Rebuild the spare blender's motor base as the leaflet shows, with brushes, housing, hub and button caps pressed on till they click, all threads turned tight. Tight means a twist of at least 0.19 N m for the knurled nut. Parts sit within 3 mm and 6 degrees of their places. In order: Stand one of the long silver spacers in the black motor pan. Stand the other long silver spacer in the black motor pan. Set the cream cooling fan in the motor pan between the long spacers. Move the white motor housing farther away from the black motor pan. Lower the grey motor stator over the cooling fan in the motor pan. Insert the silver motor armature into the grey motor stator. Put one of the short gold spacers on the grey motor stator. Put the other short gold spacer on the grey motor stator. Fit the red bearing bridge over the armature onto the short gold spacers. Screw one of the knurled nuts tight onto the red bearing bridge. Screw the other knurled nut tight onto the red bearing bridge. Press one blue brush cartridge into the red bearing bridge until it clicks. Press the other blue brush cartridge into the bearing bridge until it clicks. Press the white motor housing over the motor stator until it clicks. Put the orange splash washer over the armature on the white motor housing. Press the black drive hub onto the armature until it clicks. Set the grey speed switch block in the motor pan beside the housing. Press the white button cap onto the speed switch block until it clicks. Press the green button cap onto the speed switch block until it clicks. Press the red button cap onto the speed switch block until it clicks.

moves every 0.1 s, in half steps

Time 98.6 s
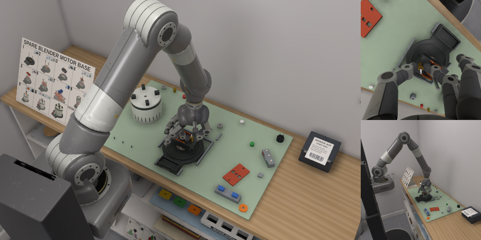C547 R505771482495600500400495501011t500481676i530595676m500515678r470594677e481618438

R500488500t500497500m500503500
R500480500t500497500m500504500
R499468498i500507497m500504500r500507497
R499462498t500499500i500517491m500503500r500517491
R500468500i500518489m500502500r500523486
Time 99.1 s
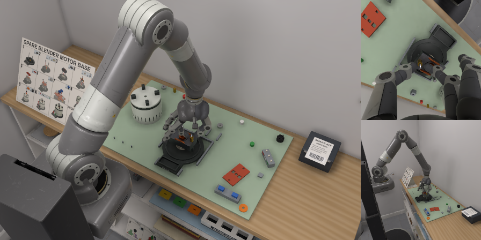C547 R505764482495600500400495501019t500477676i530602673m500519678r470601674e478614434

R500480500i500515490r500520487
Ri500513490m500501500r500512491
Ri500511491r500507494
R500500500r500504496
Ri500504496r500505496
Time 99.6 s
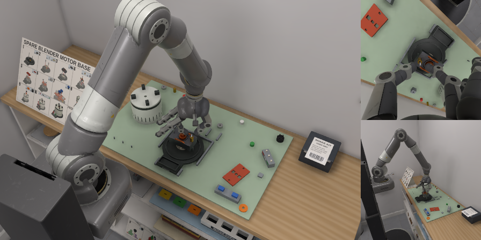C547 R505761482495600500400495501020t500477676i530622659m500521678r470620661e477613433

R500498500t500498500m500502500
R499484503r500504496
R497468510
R495448532503504501500i500501500r500501499
R488436560506506500500
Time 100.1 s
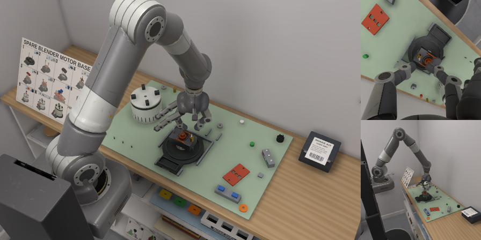C547 R505754485495600501400495502024t500476676i530625656m500522678r470625657e474610431

R484442589508508499500
R479456610509508501500
R477474622509508501500
R477488623508510499500
R477500623510510498500
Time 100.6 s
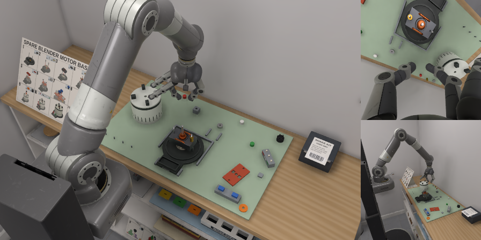C547 R500744512495600508401494509024t500476676i530625657m500522678r470625657e470612439

R475510624510508498500
R477522623510508498500
R477532623510510498500
R478544619512510498500
R479554612511508496500
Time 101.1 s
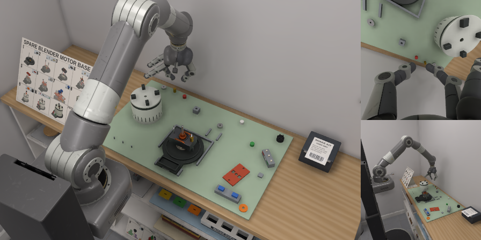C547 R493749546497599516402494517024t500476676i530625657m500522678r470625657e470627459

R480568603511508496500
R481580594512508498500
R487590575510506498500
R492592554509506497500
R497580531
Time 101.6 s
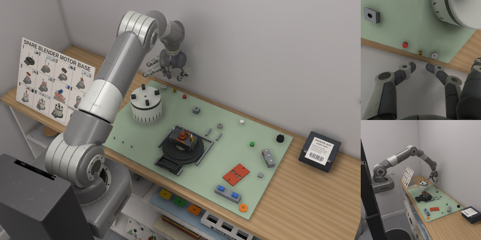C547 R488772572500597524403494525024t500476676i530625657m500522678r470625657e467650476

R499560515506502498500e492540520
R502542506
R502528499
R502514499
R501504497502500499500
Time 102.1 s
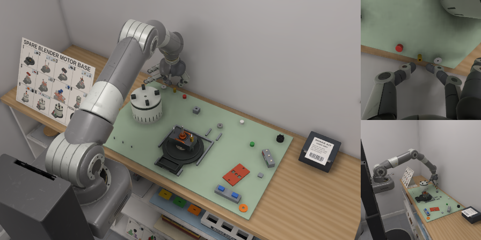C547 R488783575501597526403495525024t500476676i530625657m500522678r470625657e466658479

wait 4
R500500500
hold
hold
R499504496
R499508492500502500500
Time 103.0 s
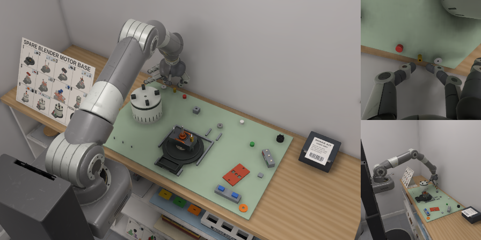C547 R488783574502596526403495525024t500476676i530625657m500522678r470625657e466657479

R500516494
R499524498
R500528500
R500524500
R500514500
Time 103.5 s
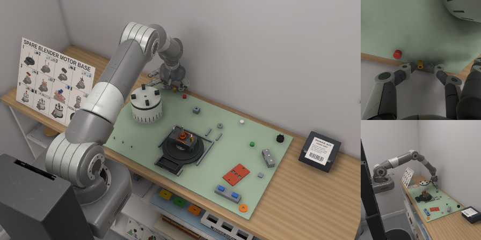C547 R488789574502596526404495526024t500476676i530625657m500522678r470625657e467661480

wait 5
Rt500499501
hold
hold
Rt500505500m500494500
hold
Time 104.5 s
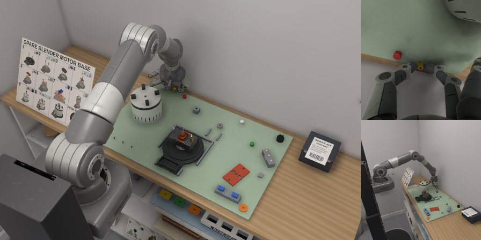C547 R488789573502596526404495526022t500476676i530625657m500522678r470625657e467661480

Rt500505500m500494500
Rt500506500m500494500
Rm500494500
Rt500506500m500494500
Rt500503499m500495498r500499501
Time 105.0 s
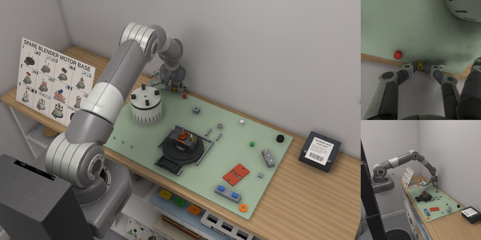C547 R488789573503596526404495526010t500481677i530625657m500514679r470625657e467661480

Rt500507497i500497503m500489495r500494505
Rt500511494i500492506m500483491r500493506
Rt500513495i500491508m500483492r500493506
Rt500513495i500492506m500482492r500492506
R497502499i500492506r500492506
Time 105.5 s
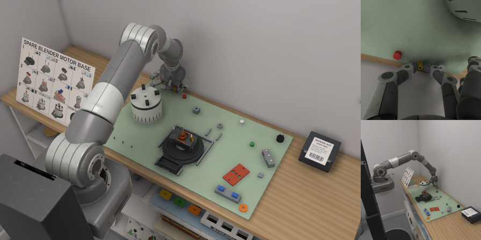C547 R488790573502596526404495526008t500482676i530615665m500513678r470615665e467661480

Ri500492506r500492506
Ri500492505r500492505
Ri500492505r500492505
R497494499i500495503r500493504
R497480499i500494503r500493504
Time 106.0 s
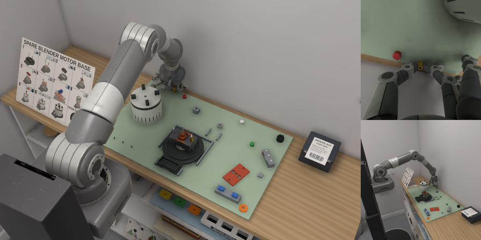C547 R487789573502596526404495526007t500482676i530604672m500513678r470604672e467661480

R500452489500508500500t500510497m500485494
R500422472500516500500t500507498i500496502m500490496r500495502
R500406449500520500500t500506498i500496502m500491496
R500406425498524501500t500508497m500489495r500497501
R500412408498528501500t500509497i500497501m500487495r500497501
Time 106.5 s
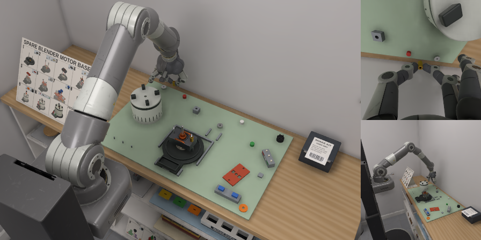C547 R487767560507596526410495543008t500482676i530598675m500513678r470597675e462639472

R501422397498530501500t500510496i500498501m500485494
R501432387498532501500t500511496i500498501m500483493
R500440383498532501500t500512495m500481492
R501450380498532501500i500498500
R499460377496532501500m500482492
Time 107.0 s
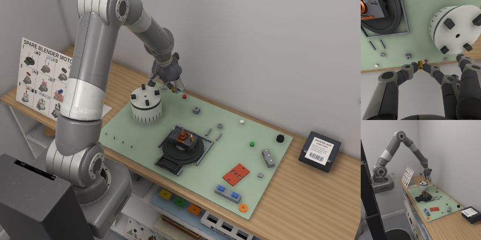C547 R488750529514596524426494567007t500483676i530594676m500513678r470595676e452613452

R501472374496534501500
R500482372497536499500
R501500380497534499500
R500522396496532501500
R501540421496528501500
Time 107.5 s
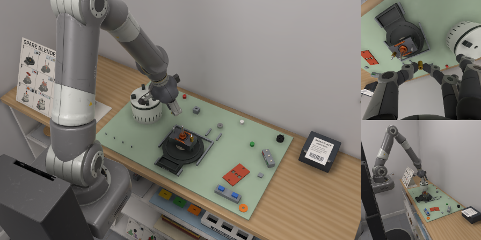C547 R488750497520596518451494587007t500483676i530594676m500513678r470595676e444602438

R502550452498522501500
R500544477497514499500
R499530492
R499518498
R500508500500500500500t500508497m500487494r500499501
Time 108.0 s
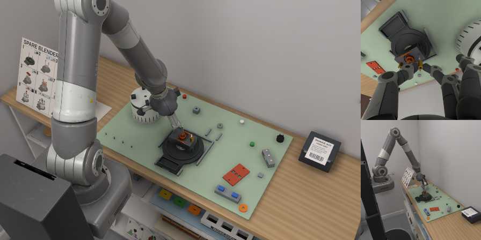C547 R488759493522596515458495591007t500483676i530594676m500513678r470595676e443606445

R500500500t500505499m500491497
Rt500505498i500502500r500501500
Ri500502499r500502499
Ri500502499
hold
